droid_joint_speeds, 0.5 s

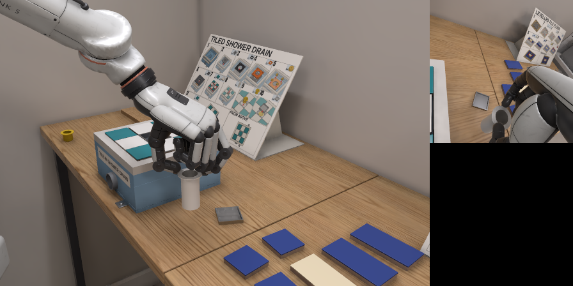R joints 64 -8 129 -50 38 55, 223 -464 112, 0 -1 -100, -15 -99 1, 20, tips 24 37 155, 24 95 156, 9 63 94, -14 59 84, -31 58 76. Torso joints 458. Base. Camera -471 -483 492, 91 -4 -41, -3 -100 1

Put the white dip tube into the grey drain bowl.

[-0.11, -0.20, -0.22, 0.70, 0.16, -1.26, 0.96, 0.000, 0.000, 0.000, 0.000, 0.000, 0.000, 0.000, 0.000, 0.000, 0.000, 0.000, 0.000, 0.000, 0.000, 0.000, 0.000, 0.000, 0.000, 0.000]
